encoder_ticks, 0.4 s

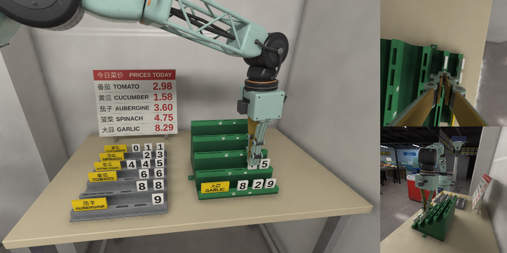R joints -16 60 47 -1 69 16, 1062 282 100, 7 0 -100, 0 -100 0, 5. Torso joints 24. Base. Camera 783 -219 456, 11 90 -41, 99 -12 1
1870,2729,2583,2033,2837,2231,5,24,0,0,2048

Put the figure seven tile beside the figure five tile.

1869,2729,2592,2029,2826,2234,21,24,0,0,2048
